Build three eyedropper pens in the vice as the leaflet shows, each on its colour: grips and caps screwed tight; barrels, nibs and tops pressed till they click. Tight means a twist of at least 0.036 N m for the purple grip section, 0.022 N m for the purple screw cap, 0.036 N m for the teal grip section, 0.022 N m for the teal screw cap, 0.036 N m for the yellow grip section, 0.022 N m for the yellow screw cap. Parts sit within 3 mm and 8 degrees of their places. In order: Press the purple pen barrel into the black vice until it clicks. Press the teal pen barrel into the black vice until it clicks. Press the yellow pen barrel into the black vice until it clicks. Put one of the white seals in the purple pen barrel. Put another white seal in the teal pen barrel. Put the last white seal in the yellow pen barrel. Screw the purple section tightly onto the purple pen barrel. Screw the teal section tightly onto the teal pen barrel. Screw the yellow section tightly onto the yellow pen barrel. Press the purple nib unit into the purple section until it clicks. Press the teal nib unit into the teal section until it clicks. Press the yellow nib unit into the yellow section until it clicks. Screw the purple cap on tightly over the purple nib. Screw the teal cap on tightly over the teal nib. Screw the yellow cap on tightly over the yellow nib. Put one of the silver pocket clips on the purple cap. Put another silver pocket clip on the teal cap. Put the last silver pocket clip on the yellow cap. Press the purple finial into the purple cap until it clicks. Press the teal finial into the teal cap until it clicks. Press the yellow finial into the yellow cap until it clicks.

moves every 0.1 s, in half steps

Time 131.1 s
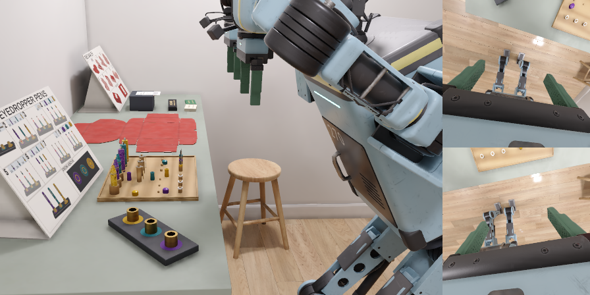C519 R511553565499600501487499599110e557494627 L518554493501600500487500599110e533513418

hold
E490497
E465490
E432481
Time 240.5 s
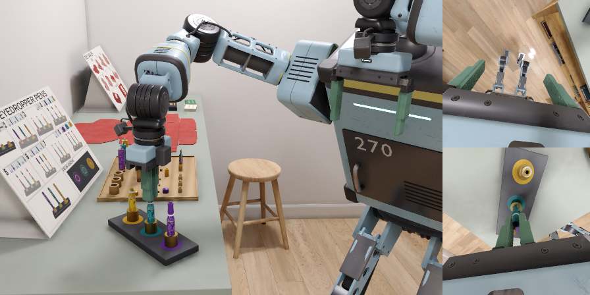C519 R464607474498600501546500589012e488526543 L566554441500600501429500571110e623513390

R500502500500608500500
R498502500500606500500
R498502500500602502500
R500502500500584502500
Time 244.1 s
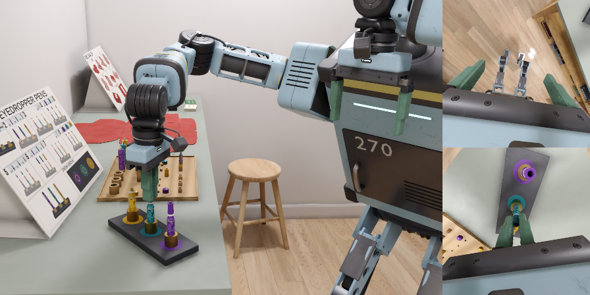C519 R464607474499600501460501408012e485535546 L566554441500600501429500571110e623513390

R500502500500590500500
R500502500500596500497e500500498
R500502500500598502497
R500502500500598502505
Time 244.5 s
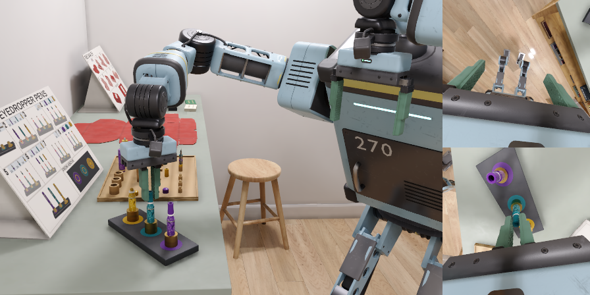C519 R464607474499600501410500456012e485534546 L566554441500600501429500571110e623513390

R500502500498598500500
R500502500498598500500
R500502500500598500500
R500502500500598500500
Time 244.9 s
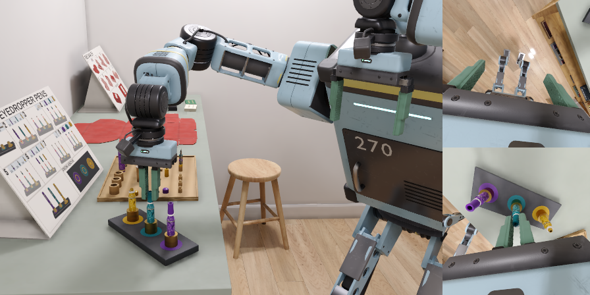C519 R464607474499600501404499529012e486532545 L566554441500600501429500571110e623513390

R500502500500598500500e502494500
R500502500500598500500
R500502500500598500500
R500502500500598502500
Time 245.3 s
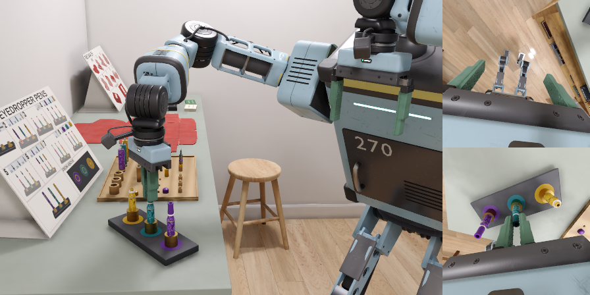C519 R464607474499600501449499586012e486530544 L566554441500600501429500571110e623513390

R500502500500598502500e502494498
R500502500498586500500
R498502500498570500500
R498500500500552500500
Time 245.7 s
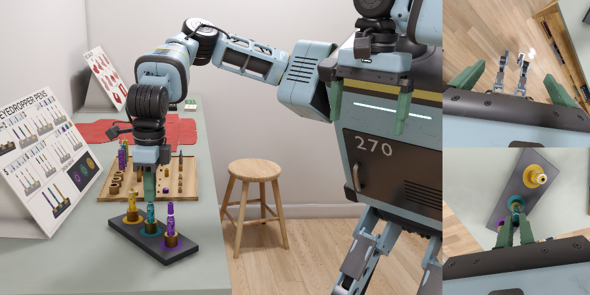C519 R464608474498600501510499599013e487528544 L566554441500600501429500571110e623513390

R500500500500538500500
R500500500500526500500
R500500500500516500500
R500500500500510500500
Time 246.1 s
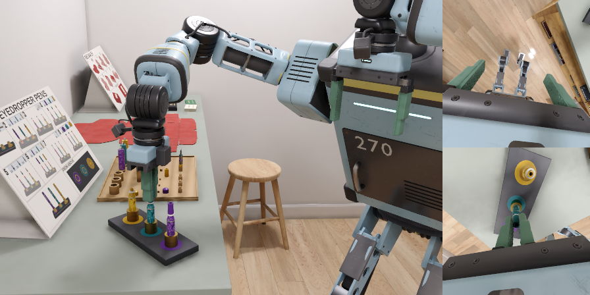C519 R464608474498600501531500595012e487527544 L566554441500600501429500571110e623513390

R500500500500506500500
R500500500500504500500
hold
hold
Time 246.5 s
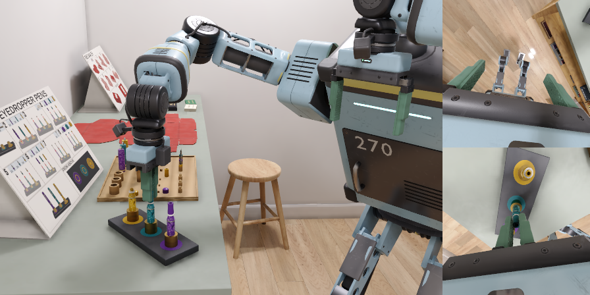C519 R464608474498600501534500594012e487527543 L566554441500600501429500571110e623513390

R500500500500500500510
R500500500500500500509
hold
hold
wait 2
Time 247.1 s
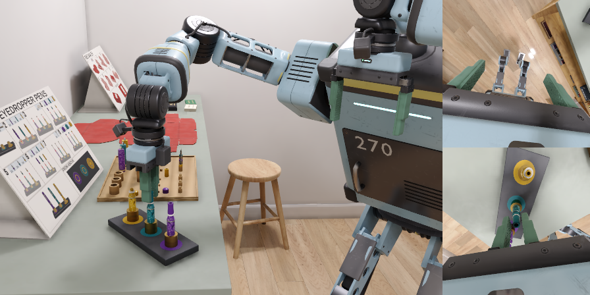C519 R464608474498600501534500594021e487527544 L566554441500600501429500571110e623513390

R500480500
R500460502
R502452516500498500500
R501456538500494500500
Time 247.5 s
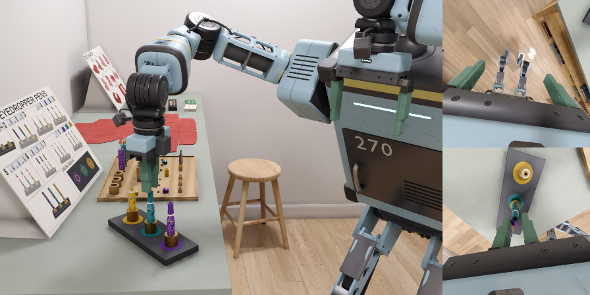C519 R464601475498600501534500594021e488524546 L566554440500600501429500571110e623513390

R499476571500482500500
R498498599500472500500
R499514609500464500500
R499520609502460500500
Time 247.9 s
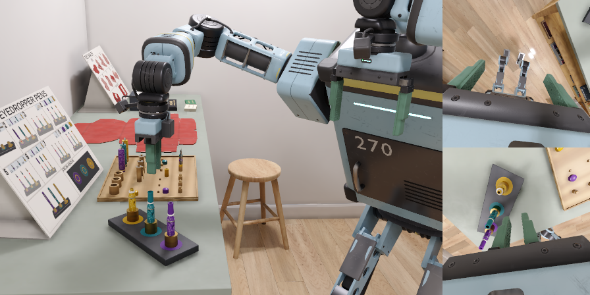C519 R464598495498600500515500599021e490527566 L566554441500600501429500571110e623513390

R499524609502458498500e523560608
R499524609502458498500e529576603
R497524609500460500500e538584598
R498524611500458500500
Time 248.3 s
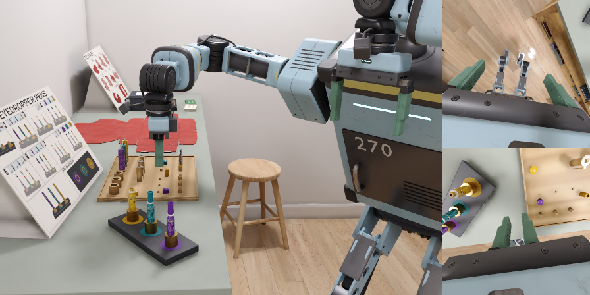C519 R463603519498600500484500599021e497543589 L566554441500600501429500571110e623513390

R497524609502458500500
R497526609502458500500
R495528609502458500500e565604554
R495530609502460500500e566586542
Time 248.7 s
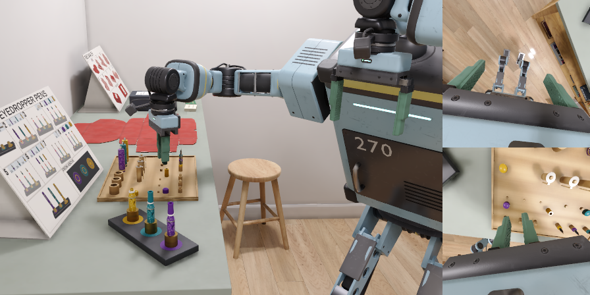C519 R463609543499600500453500588021e510567604 L566554441500600501429500571110e623513390

R497538603502468502500e562570533
R497548589502476502500e558554527
R497548559502486500500e538530517
R497540527502494500500
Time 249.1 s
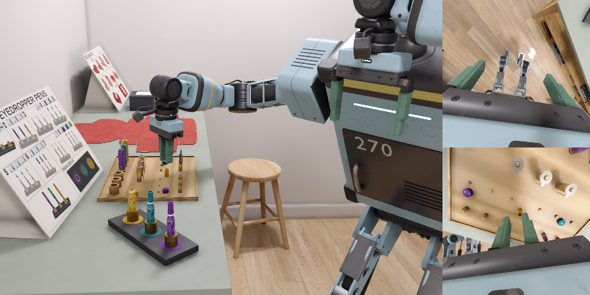C519 R463618562499600500437500578021e522579610 L566554441500600501429500571110e623513390

R499522508
hold
R500500500
hold
hold
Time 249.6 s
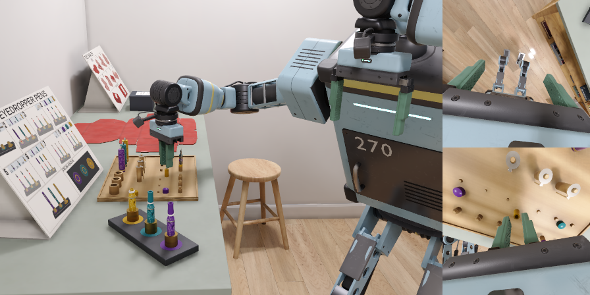C519 R463621563499600501437499578021e523580610 L566554441500600501429500571110e623513390

R500520502
R500536502
R500532502
R498520500
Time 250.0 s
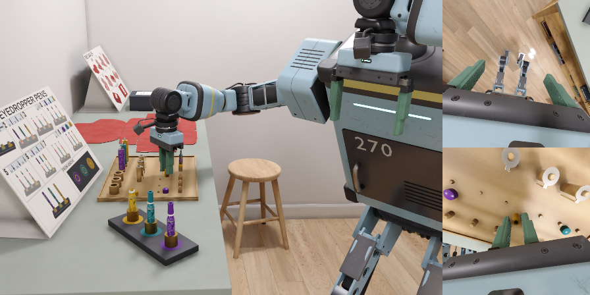C519 R463627563499600501437499578021e523581610 L566554441500600501429500571110e623513390

R500510500
hold
R500500500
R500500500500500498488
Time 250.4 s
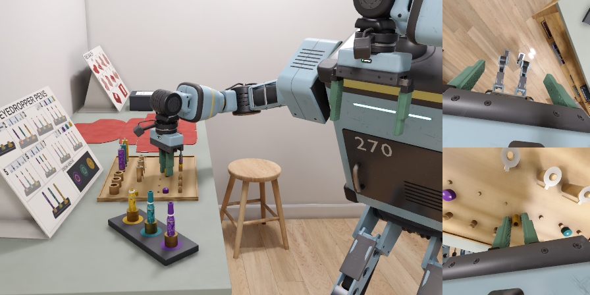C519 R463628563499600501437499578021e524581610 L566554441500600501429500571110e623513390

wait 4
R500500500500500500496
hold
hold
R500494500
R500488500
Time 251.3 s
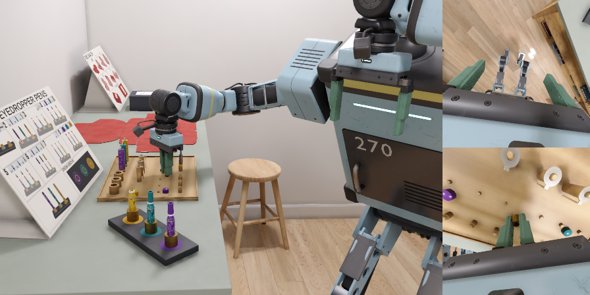C519 R463628563500600501437499578012e523581610 L566554441500600501429500571110e623513390

R500472500
R500458496500498500500
R495444478500482502500
R493440459502464500500
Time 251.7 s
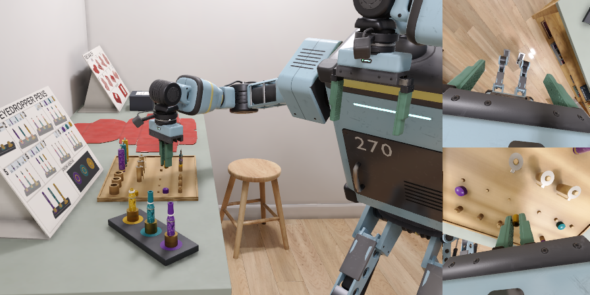C519 R462619561499600500433499574012e521579610 L566554441500600501429500571110e623513390

R491448443502440500500
R490466437500420500500
R490476435500410502500
R490480435500410502500
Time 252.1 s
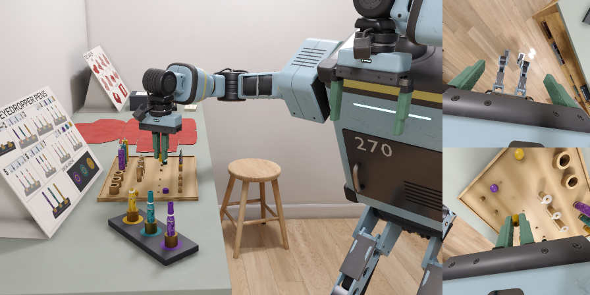C519 R460610548499600501404498527012e511568605 L566554441500600501429500571110e623513390

R492482434500410500500
R490482433500410500500
R490484433498410500500
R490484435500410500500
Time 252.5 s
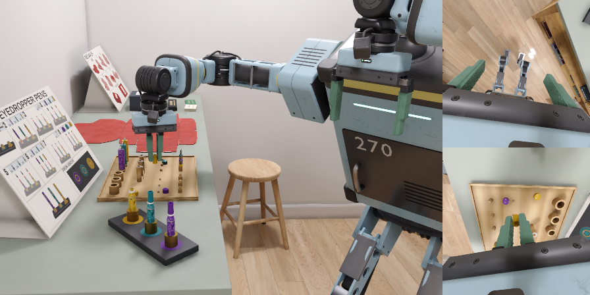C519 R458606533499600501409499459012e501552596 L566554441500600501429500571110e623513390

R490484435500410500500e468442452
R490482435500410500500e472452449
R490484435500410500500e473452443
R490482433498410500500
